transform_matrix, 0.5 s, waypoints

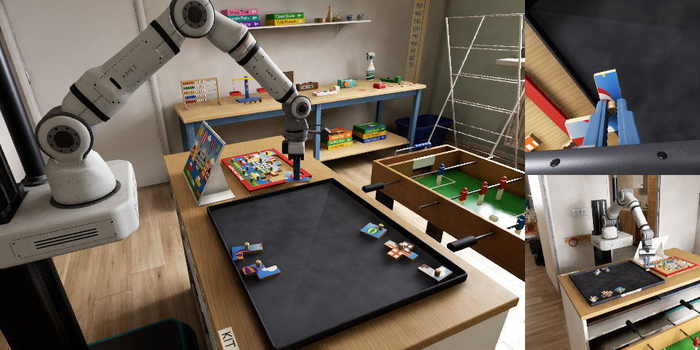R 659 0 83, 0 0 -100, -47 -88 0, 10. Base. Camera 235 -861 536, 30 85 -42, 93 -36 -5
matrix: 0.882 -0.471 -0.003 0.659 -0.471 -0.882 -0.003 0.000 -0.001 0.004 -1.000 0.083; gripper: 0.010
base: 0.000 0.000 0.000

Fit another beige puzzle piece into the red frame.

matrix: 0.967 0.254 0.002 0.684 0.254 -0.967 -0.001 0.118 0.002 0.001 -1.000 0.083; gripper: 0.000
